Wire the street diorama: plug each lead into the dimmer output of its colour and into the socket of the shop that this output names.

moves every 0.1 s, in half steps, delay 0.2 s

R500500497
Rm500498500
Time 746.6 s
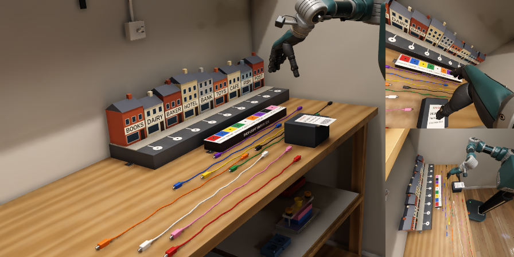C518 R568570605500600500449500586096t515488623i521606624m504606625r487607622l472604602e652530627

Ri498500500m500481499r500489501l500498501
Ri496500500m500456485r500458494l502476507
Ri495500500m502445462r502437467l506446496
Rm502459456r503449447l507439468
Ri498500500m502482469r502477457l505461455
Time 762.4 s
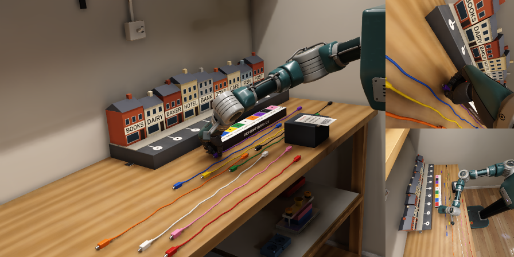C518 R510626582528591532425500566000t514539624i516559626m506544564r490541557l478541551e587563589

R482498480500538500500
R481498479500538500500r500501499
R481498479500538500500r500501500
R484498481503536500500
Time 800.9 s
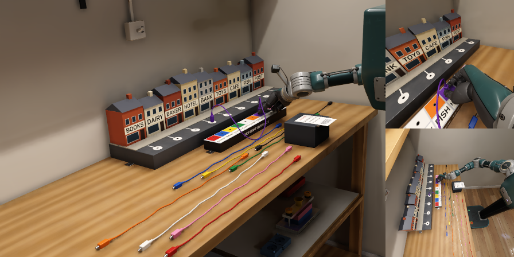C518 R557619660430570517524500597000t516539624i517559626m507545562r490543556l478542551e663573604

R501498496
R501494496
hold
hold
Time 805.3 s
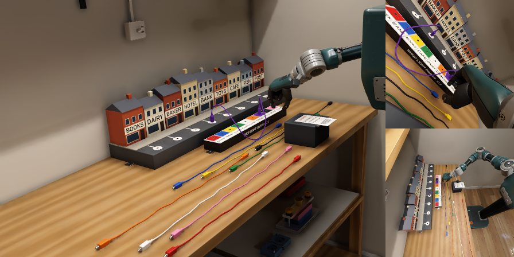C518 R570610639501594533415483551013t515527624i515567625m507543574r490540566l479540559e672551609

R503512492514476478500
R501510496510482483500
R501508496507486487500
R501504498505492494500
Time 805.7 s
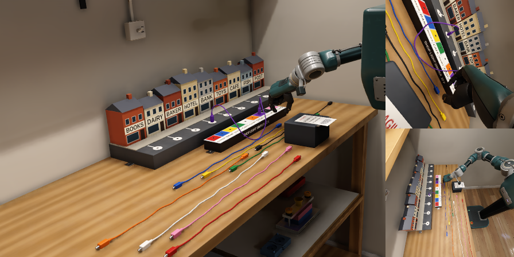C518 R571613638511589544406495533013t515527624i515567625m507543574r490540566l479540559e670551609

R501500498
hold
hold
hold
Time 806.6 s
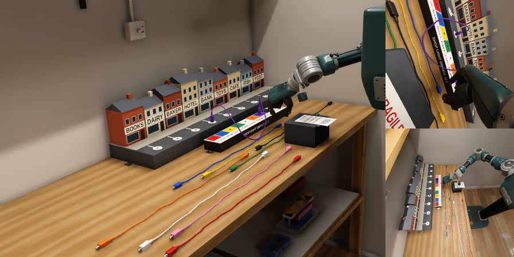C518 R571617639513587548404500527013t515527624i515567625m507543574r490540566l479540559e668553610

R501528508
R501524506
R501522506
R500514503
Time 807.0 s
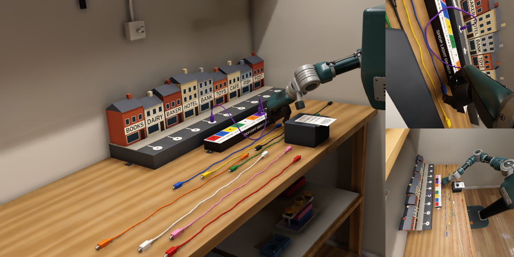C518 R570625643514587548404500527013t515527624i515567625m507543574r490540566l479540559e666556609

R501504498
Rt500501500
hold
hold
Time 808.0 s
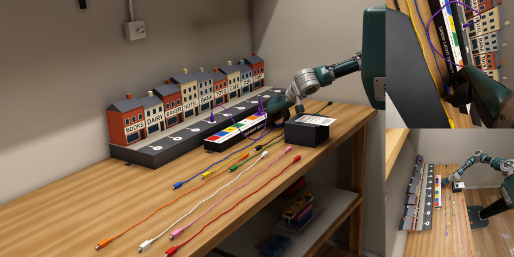C518 R570627644513587548404500527007t515531624i515563626m507543574r490540566l479540559e666557609

Rt501512496i502488495m500500498r500500497l500500498
Rt500505499i501493498m500500497
Rt500499500i500499500m500500497l500500497
Rt501502500i500498500r500500498
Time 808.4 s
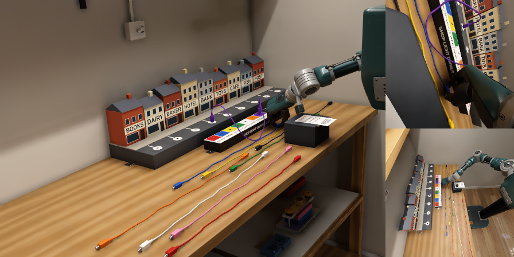C518 R570628644513587548404500527001t515535624i516558625m507544573r490541565l479540558e666557609

Rt502512497i502490497m500500499
Rt503523491i504479491m500500497r499501498l500500498
Rt504529486i506472486r500500497
R501502496t504528487i505472486m500500497l500501498
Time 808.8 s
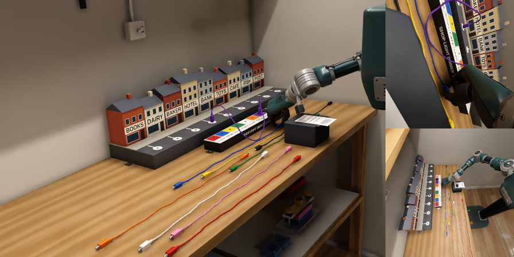C518 R570627644513587548404500527000t515536624i516558625m507544570r490540562l479540556e666557609

Ri504471486m500500497r500501497l501501498
Rm500500497r500501497l501501498
Rm500500497l500501498
hold
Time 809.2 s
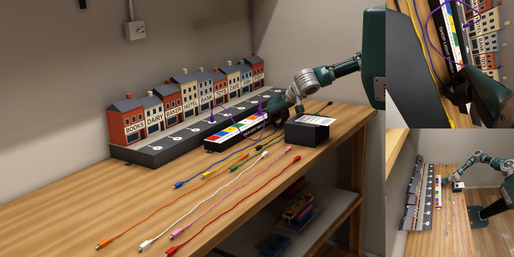C518 R570628644513587548404500527000t514537623i516558625m507544566r490541559l479541553e666557609

Rm500501498r499501498l500501499
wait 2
R502484497498504503500
R501468498497508508500
R497460500493514517500t506525489i504475488r500501499
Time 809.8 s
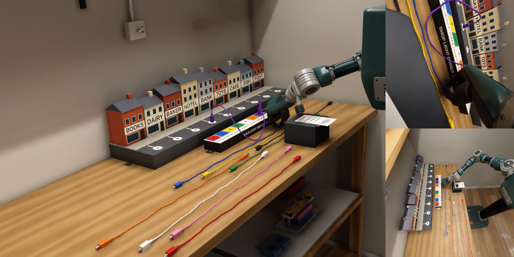C518 R570627644513587548404500528000t514537623i516557625m507545563r490542556l478542551e666557609

R494466498489520522500t506517494i503483493m500500499l500500499
R493470500488524526500t505512496i501488495
R490470503487524528500
R488470503487524528500
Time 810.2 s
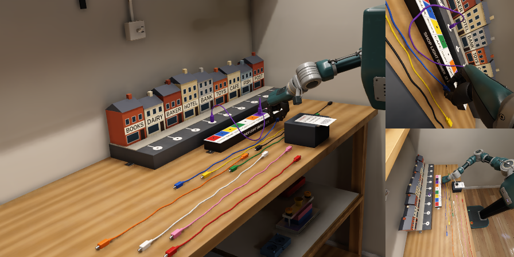C518 R570621644507591541408490539000t515537624i518558625m507545563r490543556l478542551e668556609

R483472503487524528500
R482474501489524529500
R479474502489524529500
R477474501487524528500e494504501
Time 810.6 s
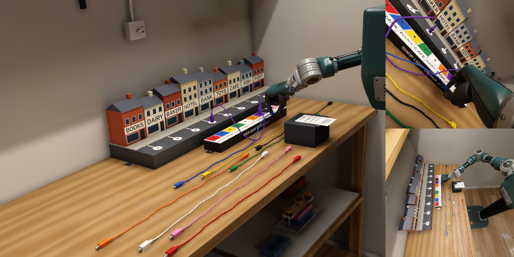C518 R566615644495594532420476556000t517536624i516558625m507545562r490543555l478542550e670556608

R475474504487524528500
R474474506487524528500
R473478503487524528500
R470478503487524528500
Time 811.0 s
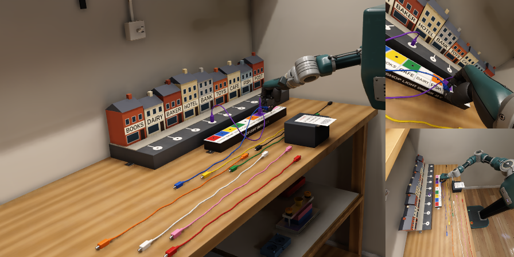C518 R561610645480594526437467571000t517536624i516558625m507545562r490543555l478542550e669557608

R470480503489524529500t500513496i502487496
R470482503489524529500
R470484503487524528500
R470486503487524528500i502486495
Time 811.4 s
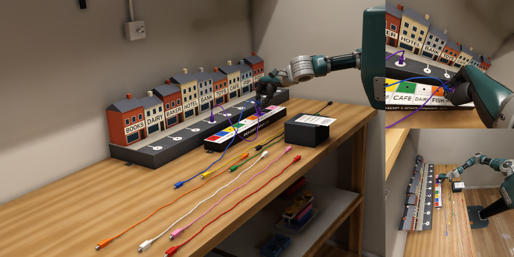C518 R554606646465591522458463583001t516536624i516558625m507545562r490543555l478542550e665562608

R469486505487524528500
R470488503488524526500
R470490503488524526500e469528492
R470494500489524529500e469528492
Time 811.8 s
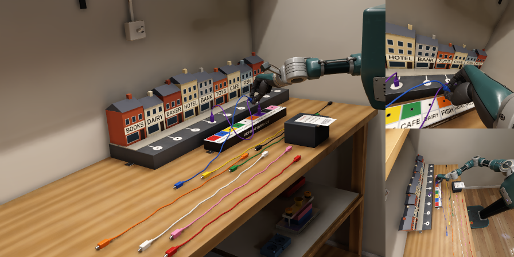C518 R547603648451585521480465592000t514536624i516557625m507545562r490543555l478542550e660568607

R472496502489524529500
R473500503487524528500
R476500502487526528500
R477506501487526528500
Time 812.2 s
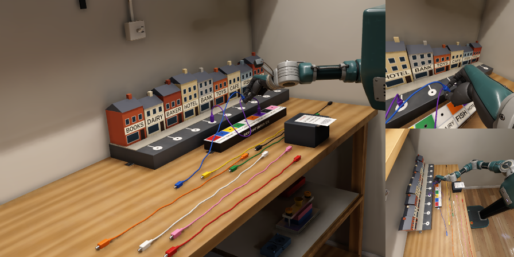C518 R541602649439575524503472596000t514536624i516557625m507545562r490543555l478542550e654574605

R480508500487524528500
R482510501489524529500
R484514501489524529500
R487518501488524526500
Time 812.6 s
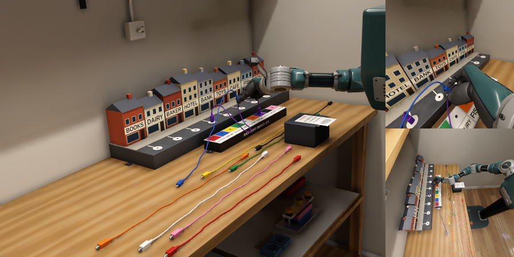C518 R536603650429565529525484596000t514536624i516557625m507545562r490543555l478542550e647582601

R491518499490522525500
R492514497490516520500e482518484
R497510498494512515500e487510491
R498504499
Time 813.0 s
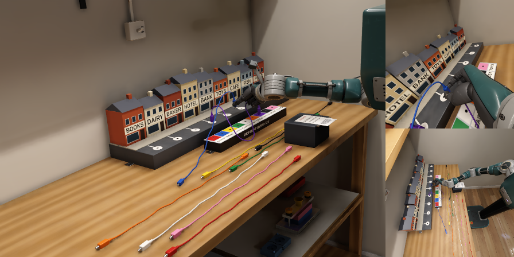C518 R533607651424553536542497591000t514536624i516557625m507545562r490543555l478542550e641589595

R500502497
R500498497500500500500
hold
hold
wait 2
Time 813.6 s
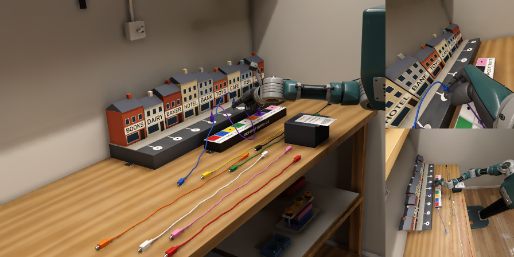C518 R533608651423550538545502589000t514536624i516557625m507545562r490543555l478542550e639590594

R485504504500500497500
R471510509497500493500
R466514510499500492500
R473514507499500492500
R486512502
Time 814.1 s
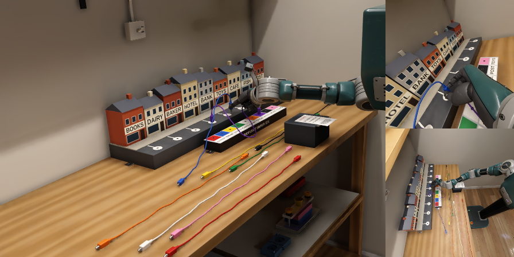C518 R529609652424553538545501589000t514536624i516557625m507545562r490543555l478542550e636590594

R496512499
R501512498
R500512497
hold
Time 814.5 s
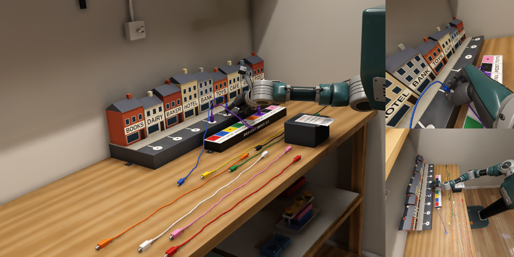C518 R526613653426555537545500589000t514536624i516557625m507545562r490543555l478542550e631590593

Rt502517494i503483493m500500501
Rt502520493i504480492
Rt502523491i504477490
Rt503526489i503475488
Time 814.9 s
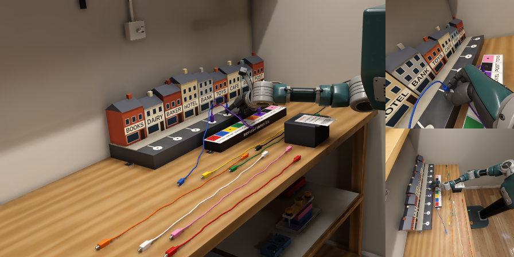C518 R526613653425555538545500589000t515536624i516557625m507545562r490543555l478542550e631591593

Rt503529487i499473486
Rt505530486i503471485
hold
hold
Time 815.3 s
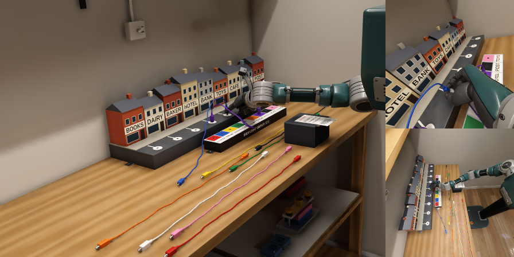C518 R526613653425555537545500589000t513536624i517556625m507545563r490543555l478542550e631591593

R503510500498500503500
R503516500495500506500
R501518498
R500520497
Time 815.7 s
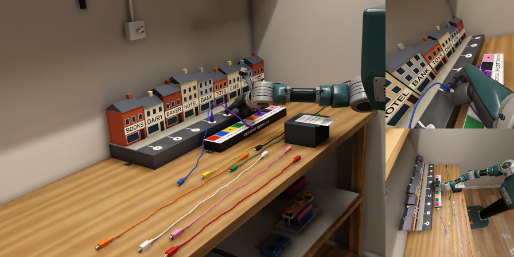C518 R526614653424554537545502589000t514536624i517556625m507545563r490543555l478542550e631591593

hold
hold
hold
R502518494500500503500
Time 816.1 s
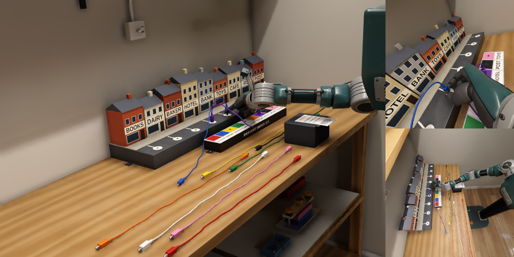C518 R526614653423553537545503589000t515536624i517556625m507545563r490543555l478542550e631591592

R500522493504500508500t504533484i506468482e507508493
R501524491507500507500t504534484i506467482
R500524493506500505500
R497522493498500496500t503534483
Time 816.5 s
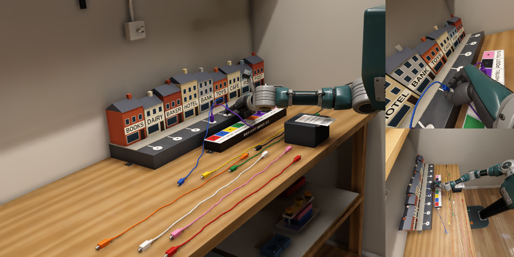C518 R526615653421548538545503589000t516537624i517557625m507545563r490543555l478542550e632592592

R494518498489500487500
R494516498491500491500
R496518495497500500500
hold
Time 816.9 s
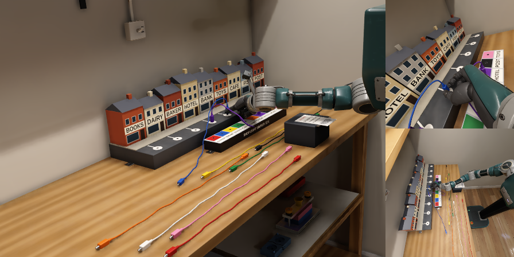C518 R526615653422550538545503589000t518537624i517557626m507545563r490543555l478542550e632592592

hold
hold
R499516494
R498506496
R500498497t501532484l500500501
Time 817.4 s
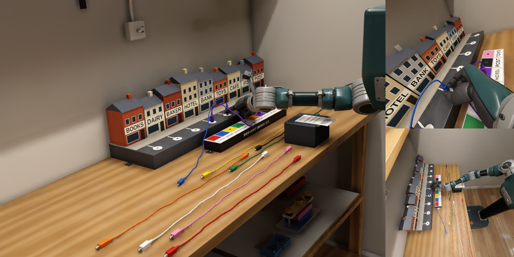C518 R526615653421549538545503589000t518538624i517558626m507545563r490543555l478542550e632592591

R500496497t500524490i504475488m500500502r500499502
Rt499506497i501492496m499500504r500499504l501497504
Rt498494500i499505499m499498508r500498508l501498505
Rt498492501i498507500m499499509r500499505l501498507
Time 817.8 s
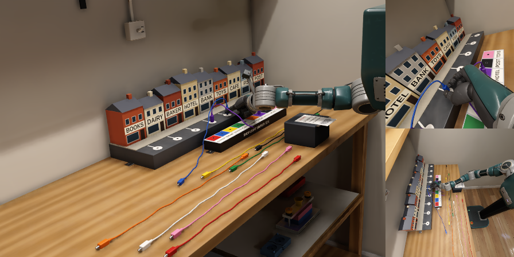C518 R526615653422550538545503589000t517537624i516558626m507545563r490543556l478542551e632592592

Rt499492501i499507501
Ri499504500m500500502r500500502l500499503
Rt500499500i500501500m500500501r500500502
R500496497i500499500r500500502
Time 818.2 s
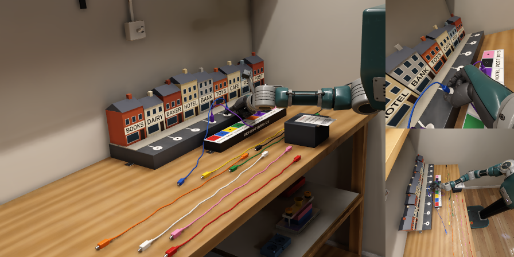C518 R526615653422550537545504589009t515530625i515564626m506543573r490541562l479539558e632592592

R498490499504500498500m500500501r500500502
R497486498507500497500t500504500i500497500
Rt500506500i501494500
R500494497
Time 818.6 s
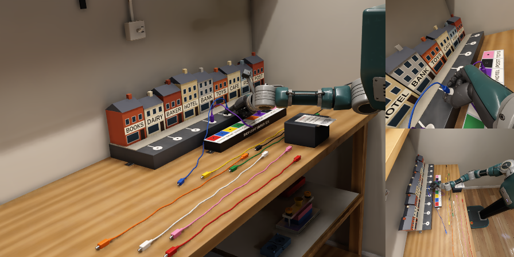C518 R526614653422550538545503589010t515529625i515564626m506543574r490541565l478539559e632592592

R500496497501500498500t500505500i501494500
Rt500505500i500494500
Rt500506498i500493498
Rt502520493i503480492m500500498r500500498l501501499
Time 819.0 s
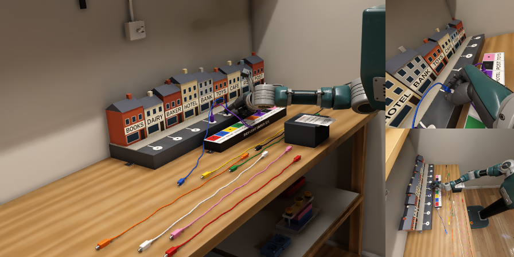C518 R526613653423550539545500589002t515534625i516559626m506543574r490541566l478539559e632592592

R501500498t504532485i507468484m500500497r500500497l501501497
Rt504536483i507466482m500500497
Rm500500497r500500497l501500497
Rm500500497r500500497
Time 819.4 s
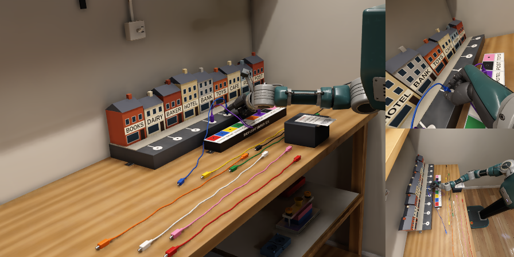C518 R526613653423550539545500589000t515536625i516556626m506544573r490541564l479539558e632592592

Rt505535483m500500497l500500498
Rm500500497r500500497l500500498
hold
Ri507466481m500500497r500501497l500501498
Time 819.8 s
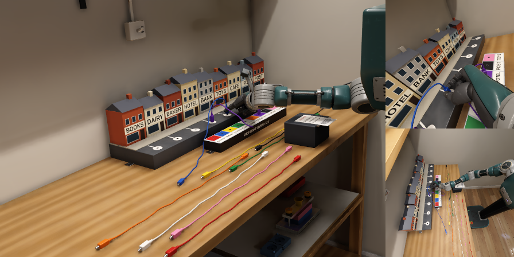C518 R526613653423550539545500589000t515536625i516556626m506544568r490541560l479540554e632592592

hold
Rm500500497l500501498
Rr500501499l500501499
hold
R500500497m500501498r499501499l500501499
R500506497500500503500
R500512497502500504500
R499516494
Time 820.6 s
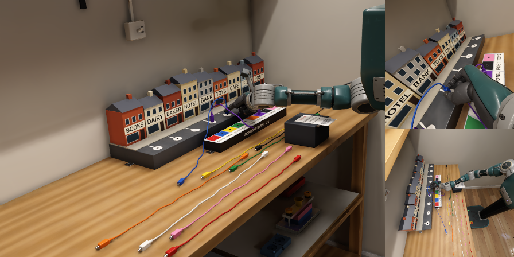C518 R526613653423550539545500589000t515536625i516556626m506544564r490542557l478541551e632592592

R499518494e498500499
R498518496
R498518496498500499500
hold
